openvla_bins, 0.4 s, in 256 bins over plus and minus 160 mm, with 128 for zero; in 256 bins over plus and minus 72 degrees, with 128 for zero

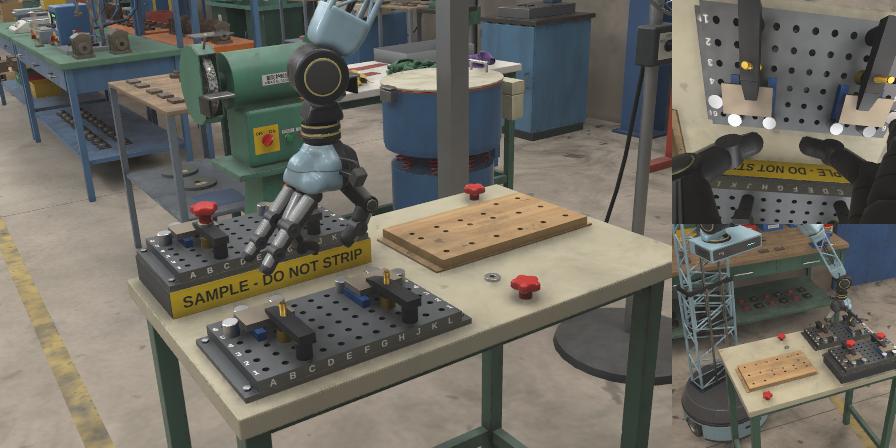R -12 37 1214, 6 93 35, -84 23 -48, 41, tips 0 -36 160, 30 124 157, 0 28 160, -30 125 157. Camera 570, -6 -93 -35

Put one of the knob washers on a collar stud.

140 127 152 128 127 128 53 128 129 129 128 127 129 128 125 127 128 127 129
